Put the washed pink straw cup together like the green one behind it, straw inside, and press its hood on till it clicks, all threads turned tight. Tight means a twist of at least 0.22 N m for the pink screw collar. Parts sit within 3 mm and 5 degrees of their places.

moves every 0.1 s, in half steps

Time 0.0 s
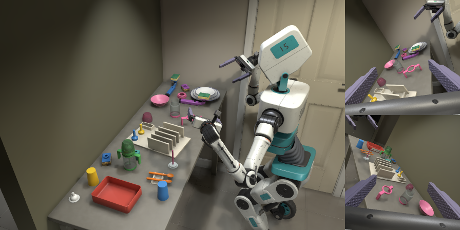C533 R581709689414520454450460577128e637771717 L534712580496520598594534497128e580760511

hold
R500496500 L500496500
R500484500e500484500 L500484500e500484500
R500468500e501468499 L500468500e500468500
R500456500e500456500 L500456500e500456500
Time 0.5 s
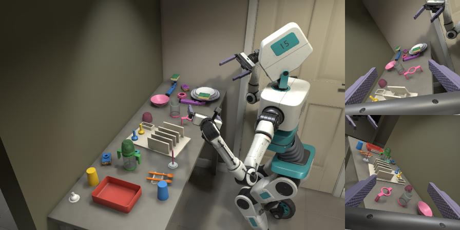C533 R581704689414520454450460577128e637767717 L534707580496520598594534497128e580756511

R500450500e496448504 L500448500e497450497
R500450500e497450506 L500450500e496452498
R500458500e501458501 L500458500e500460500
R500460500e501460499 L500460500e501460501
R500458500e499458499 L500458500e500458500
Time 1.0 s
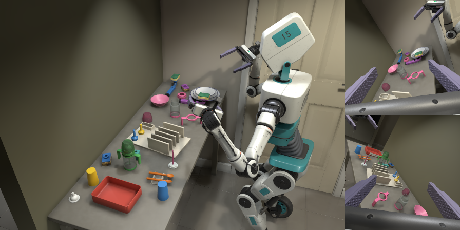C533 R581691689414520454450460577128e637754718 L534694580496520598594534497128e579744511

R500460500e499460499 L500460500e500460500
R500462500e500462500 L500462500e500462500
R500466500e503466497 L500466500e501466501
R500478500e507478493 L500478500e506476503
hold
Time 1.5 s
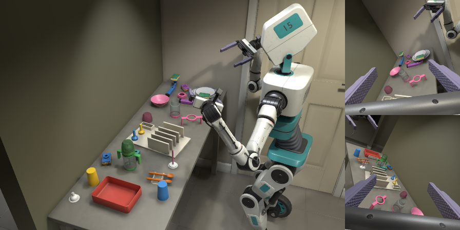C533 R581683689414520454450460577128e637744717 L534686580496520598594534497128e580734511

R500500500
hold
hold
hold
R483520494500500494464e522512510
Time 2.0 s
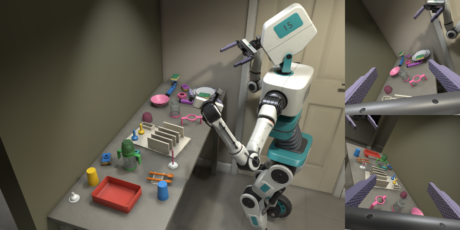C533 R581683689414520454450460577128e637744717 L534686580496520598594534497128e580734511

R465546486501500489500e531522507
R454568479502500482500
R445580475501502475500
R440586473501502469500
R442588475503502465500
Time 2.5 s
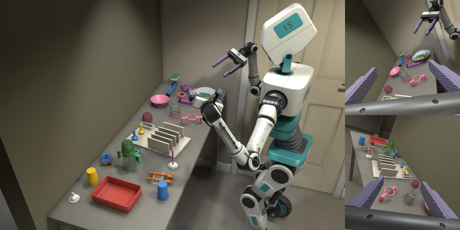C533 R566704683420540455442472577092e641749716 L534686580496520598594534497128e580734511

R443588473503504465500
R443588473504506466500
R442586475506506468500
R442586475504506466500
R445586475504508466500
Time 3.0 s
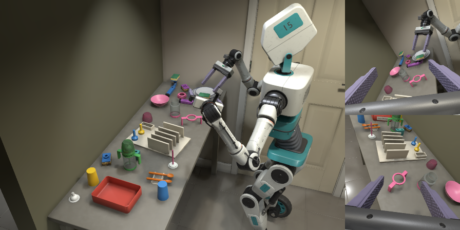C533 R550729676436566460439489579092e635747711 L534686580496520598594534497128e580734511

R445586475506508468500
R445586475507508469500e461486460
R445584475507508472500e461486454
R446580473505506479500
R452574474503504486500
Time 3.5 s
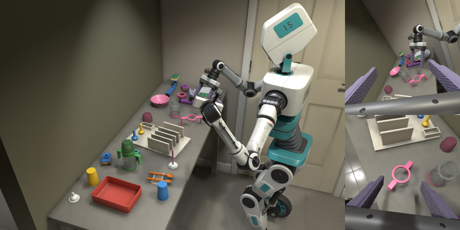C533 R536750669452582467443499582092e625744701 L534686580496520598594534497128e580734511

R463560480
R474542483
R486522491
hold
hold
hold
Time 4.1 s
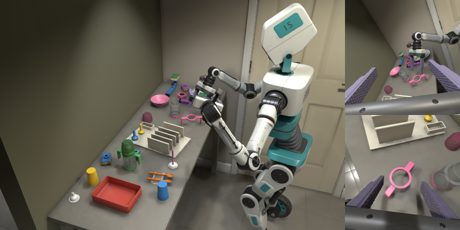C533 R530760666454583468443500582092e624745697 L534686580496520598594534497128e580734511

R489514488
R481530476
R480536475
R481534482
R484530488
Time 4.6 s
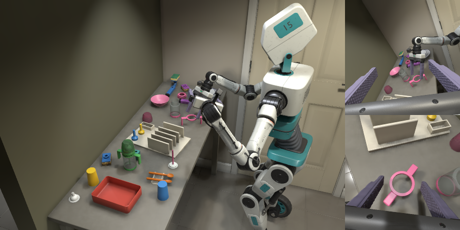C533 R526767661454583468443500582092e623746693 L534686580496520598594534497128e580734511

R486524491
R492512494
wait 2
R500500500
R500500500500500500470
hold
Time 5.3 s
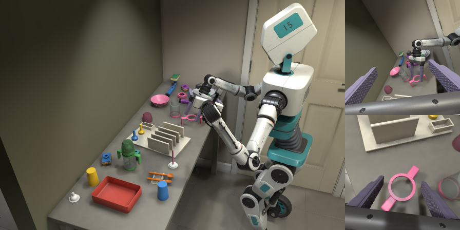C533 R524771660454583468443500582092e623746692 L534686580496520598594534497128e580734511

hold
R500500500
hold
hold
hold
R500500500500500500495
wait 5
R500474500
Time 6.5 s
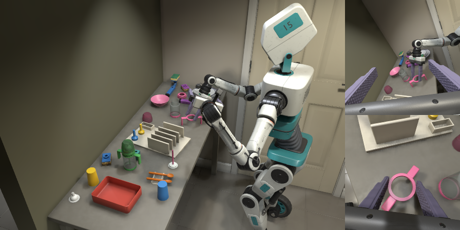C533 R524771660454583468443500582066e623746692 L534686580496520598594534497128e580734511

R500444500
R500416500e474460510
R500402500e470450511
R500400500
R500406500
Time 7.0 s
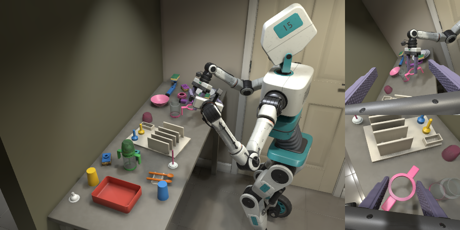C533 R524748660454583468443500582066e616735694 L534686580496520598594534497128e580734511

R500424500
R500448500
R500474500
R500492500
R500500500
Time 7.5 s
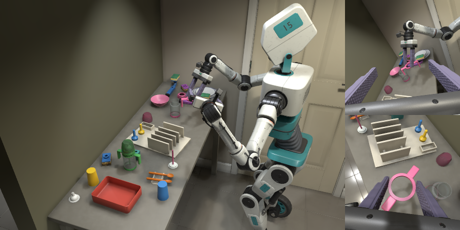C533 R524736660454583468443500582066e612727693 L534686580496520598594534497128e580734511

hold
hold
B500500505
B501500513
B503500523
R499500499 L500500497 B504500532
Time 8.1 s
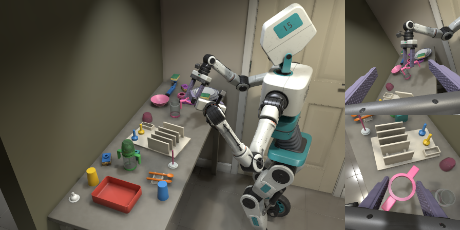C533 R522736653456583466439500579066e609728692 L535686574491520597594534502128e584734509

R499500499 B504500540
B505500548
R500500497 L501500499 B505500556
B506501562
B507501567
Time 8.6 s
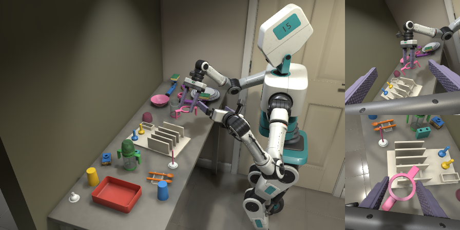C533 R514736625464583458424500565066e592727681 L544686550471520593592534521128e603734497

B508500572
R500500500 L500500500 B508500575
R501498499 B508501578
B507501579
B507501579
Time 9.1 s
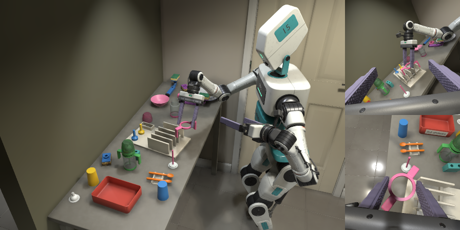C533 R513736583478583449408500540066e572727660 L564686521445520581581534547128e636734487

B508500578
L500500500 B508500576
B508501573
B507501568
R500500500 B506500563
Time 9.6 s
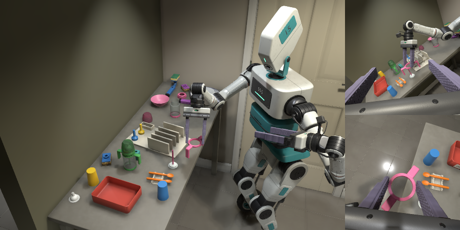C533 R524736545493583445401500513066e559727635 L590686499424520562565534568128e669734487

B505500557
B505500550
R499500501 L499500501 B505500542
B504500534
B502500525
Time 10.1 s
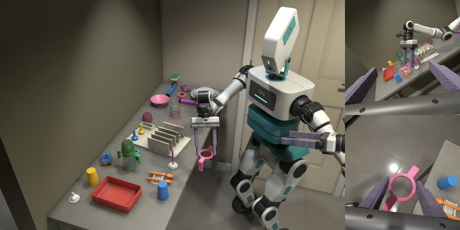C533 R535736524502583444400500496066e554727618 L608686491415520548552534578128e690734493

B501500516
R500500503 L499500501
R497500503
hold
hold
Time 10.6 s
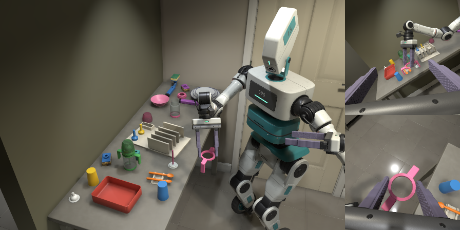C533 R537736523503583444400500494066e554728615 L610686490414520547551534579128e693734494

hold
hold
R482498522500496503500
R465498545501490507500
R450498564502482514500
R443496574505474523500
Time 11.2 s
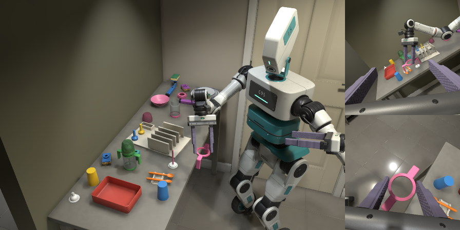C533 R530736531502583445401494487066e550729621 L610686490414520547551534579128e693734494

R440496579509464530500
R440496579511456536500e456480559
R440496579514446542500e448466574
R438496581516438547500e447452584
R437496582519434548500e458454576
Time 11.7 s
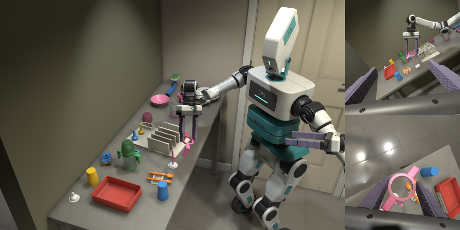C533 R513735554493588454426465443066e537722640 L610686490414520547551534579128e693734494

R438496581522432545500e473464562
R438498578523430544500
R438498581525428542500
R438496583526428541500
R441494584529430538500
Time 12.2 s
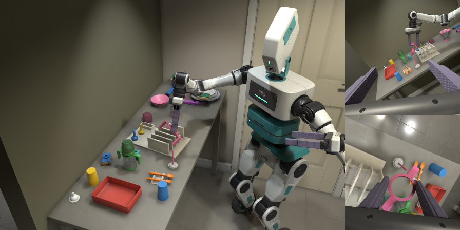C533 R496734577483592466495465406066e532714656 L610686490414520547551534579128e693734494

R448494585532428535500
R456496589532428533500
R467494595534428531500e499476574
R477494599535426530500e502464582
R488494600538426527500e508470580
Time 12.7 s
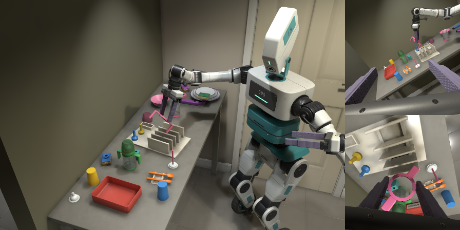C533 R485732602471594480564503423066e531706675 L610686490414520547551534579128e693734494

R498496599540428523500
R508494598543428520500
R512494600543428518500
R515494600545428516500
R517494598546430515500
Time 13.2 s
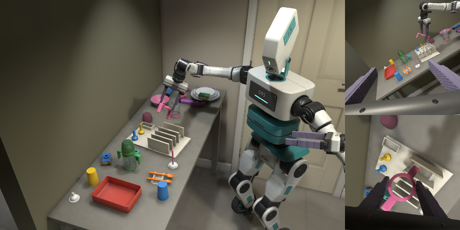C533 R488731630461592495592538489066e537703696 L610686490414520547551534579128e693734494

R517494598548430511500
R517496598551430508500
R517496598552432507500
R517494598552434504500
R517492598550438501500
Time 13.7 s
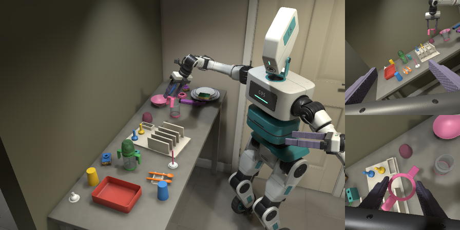C533 R492729657453588509570531564066e549700715 L610686490414520547551534579128e693734494

R517494598545444499500
R518498597540454499500
R520502596531464499500
R516516589523474498500
R515530576517482498500
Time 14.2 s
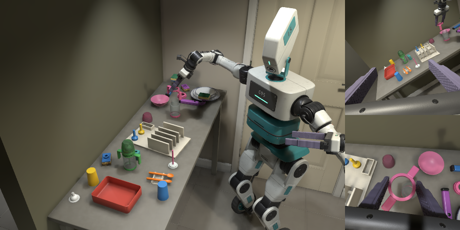C533 R498730684448583518538504592066e571698732 L610686490414520547551534579128e693734494

R509538546
R503540519503498500500
R501528504
R500508500
hold
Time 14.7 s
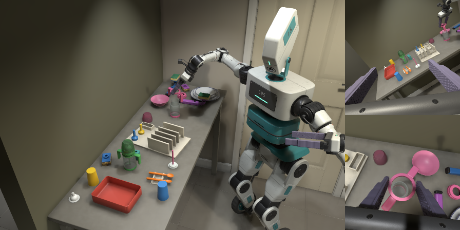C533 R499738690447583520535500594066e579696736 L610686490414520547551534579128e693734494

hold
R496524498
R494546497500498500500
R496550498
R499544499
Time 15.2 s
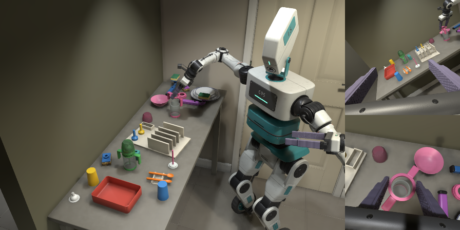C533 R498747690447583519534500594066e579696736 L610686490414520547551534579128e693734494

R500538500
R500530500
R500516500
R500504500
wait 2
R500500500
R500502500
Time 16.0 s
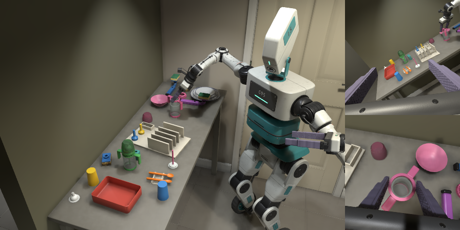C533 R498752690447583519534500594066e580695736 L610686490414520547551534579128e693734494

R500508500
R501514501
R501522501
R500526500
R499524499
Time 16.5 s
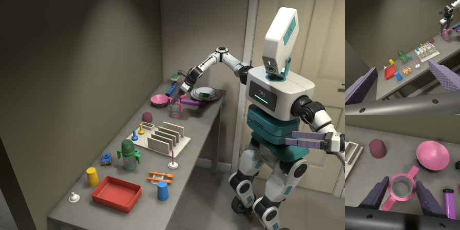C533 R498757690447583519534500594066e580695736 L610686490414520547551534579128e693734494

R501518499
R501510499
hold
hold
Le490504498
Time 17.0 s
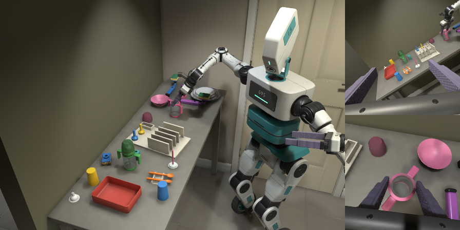C533 R498759690447583519534500594066e579695736 L610686490414520547551534579128e693734494

Le473512495
Le461518493
Le455518492
Le452516492
Le449514492
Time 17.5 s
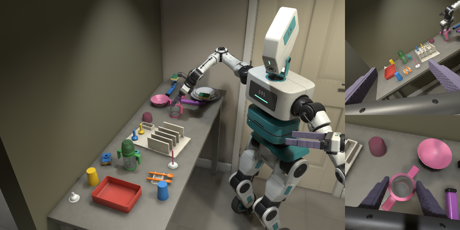C533 R498759690447583519534500594066e579695736 L610686490414520547551534579128e682738492

Le449512492
Le447508492
Le445506493
Le461502495
hold
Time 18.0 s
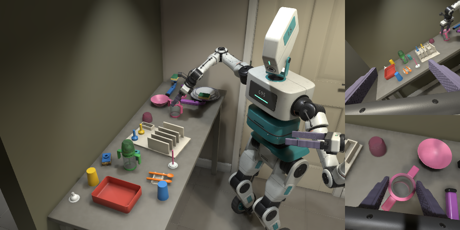C533 R498759690447583519534500594066e579695736 L610686490414520547551534579128e669741490

hold
R499500501500500500517
hold
hold
hold
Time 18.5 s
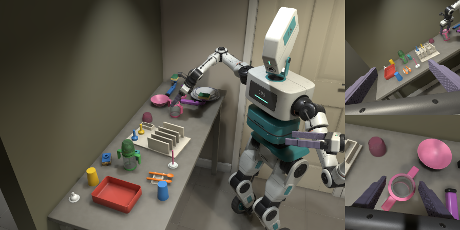C533 R498759690447583519534500594083e579695736 L610686490414520547551534579128e669741490

L500500500500500500460
R509488498 L485508508500500500460e510506505
R522470494 L464518520500500497460e525512512
R527456491 L443530533500502494500e535512514
R527454489 L426542543499502490500e521514514
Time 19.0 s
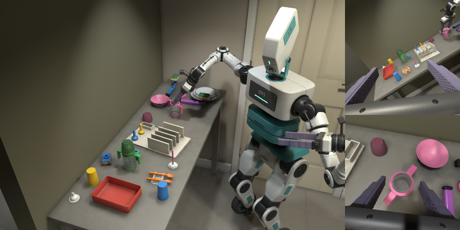C533 R502753689447583519534500594083e581694737 L603690494415523547552533579111e673742492

R516458482499486499500 L416548547498502489460
R500462476499464496500e525502510 L414548548498502486460
R491466473500448497500 L416548547498502483460
R487468471500438500500 L416548547498500483460
R486470472498440504500 L414548548498500483473
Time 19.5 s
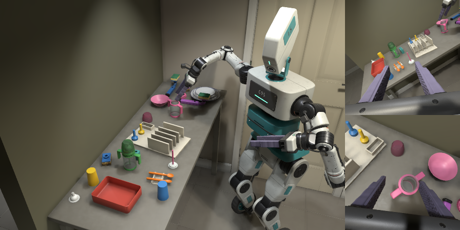C533 R502743682445584499498500600083e589694739 L579703507420536548558526577052e672742491

R486470472497448506500 L416548547499502482500e467478481
R488480481498466504500 L416546547498502483500e450480484
R493492493500486503500 L416546547497500481500e438482486
R500500500501496501500 L416548547497500481500e424488494
L414548546498500483500e411498506
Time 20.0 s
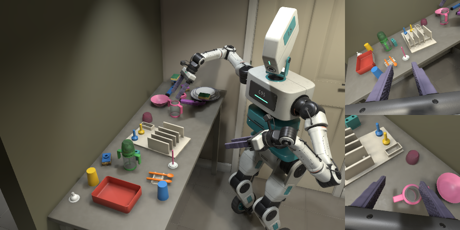C533 R500738678445582484472500596083e592694740 L559716520428550549563518575046e657736488

R500500500 L413546547498500483500e402504517
L414546548497498481500e401502522
L416546547497498481500
L416546547495500483500
L416546547495500483500
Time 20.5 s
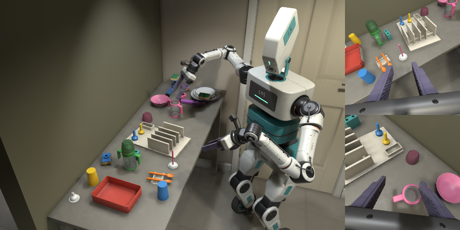C533 R500738678445582484472500596083e592694740 L533730534439564547566508574046e631736494

L416546547495498483500
L416548547496498484500
L416550547496498487500
L420552546496498490500
L426554546497498494500
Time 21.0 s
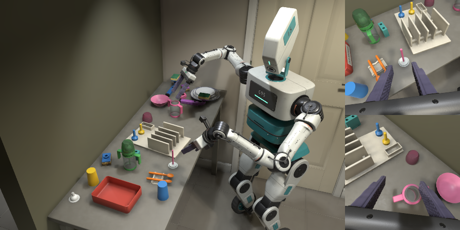C533 R500738678445582484472500596083e592694740 L511744547449573545567500575046e610731507

L442550540
L462542529
L479528516500500500500
L490510507500500500500
hold
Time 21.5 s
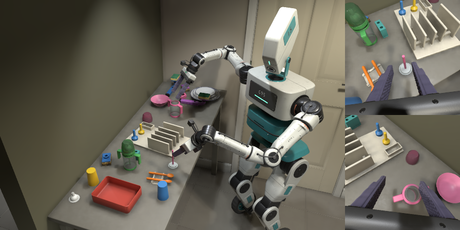C533 R500738678445582484472500596083e592694740 L501754554450574545567500575046e604732515

L500498500
hold
L495508507
L486522518
L481532523
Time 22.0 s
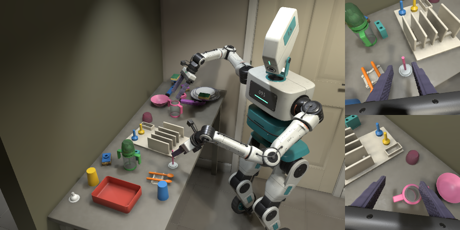C533 R500738678445582484472500596083e592694740 L500756556450574545566500575046e603733516

L479534525
L481530523
L481526518
L482522513
L487520512
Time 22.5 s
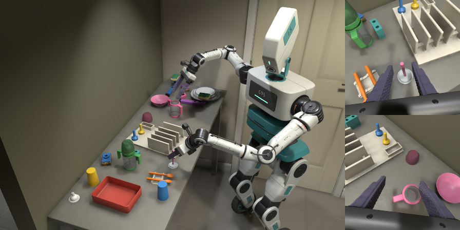C533 R500738678445582484472500596083e592694740 L495764562450574545567500575046e600734522

L491514508
hold
hold
L500500500500500500460
L500500500500500500460
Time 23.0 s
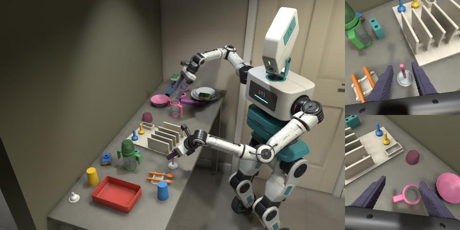C533 R500738678445582484472500596083e592694740 L493766563450574545566500575046e600734524

L500500500500500500460
L500500500500500500460
L500500500500500500479
hold
hold
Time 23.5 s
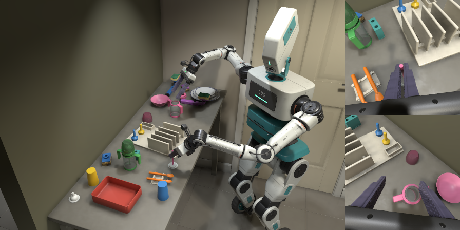C533 R500738678445582484472500596083e592694740 L493766563450574545566500575007e600734524

hold
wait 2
L500478500
R502498496500500500460 L503456497
R511488479499498499460 L513450494497506503500e502480479
R523474460500494497460 L523458490495512510500
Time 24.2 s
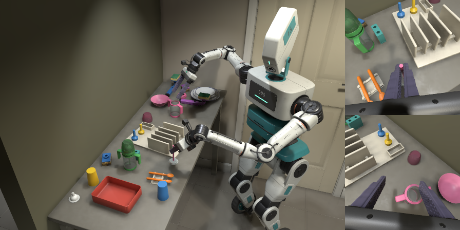C533 R502737675445582483471500596078e591694739 L495757562450574545569503573007e599731521

R535462438500488497500 L533466483492522518500
R543458423500482497471 L540472482489534524500
R546458414499476496500 L543476482483544532500
R549460412497470497500 L545482484480550540500
R551466410497466497500 L543484482478556547500
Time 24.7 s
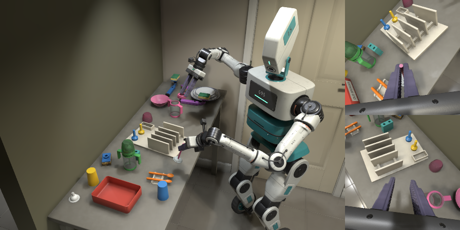C533 R514725653452583471451502587038e579696736 L507750557447565554584536540007e609736511

R552470409497466497500 L545484481475558553500
R552474409496466498500 L546484482473556557500
R554478408494466500500 L546486482473554560500
R557480408494466500500 L546486482473552562500
R557482408494466500500e441496453 L548486481472550564500
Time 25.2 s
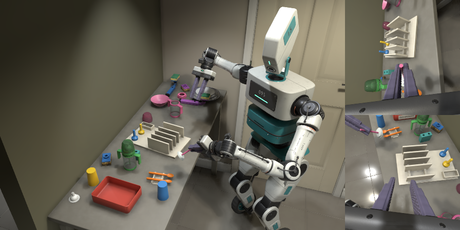C533 R529719627465582455425505566038e561697726 L520746552445550567556581486007e624743504

R554482408493468501500 L548488481473546565500
R555482406491468502500 L546486482473544568500
R555482406491466502500 L545486481471542569500
R555482409490466504500 L548486481471538569500
R555482409488468505500 L548486481473534574500
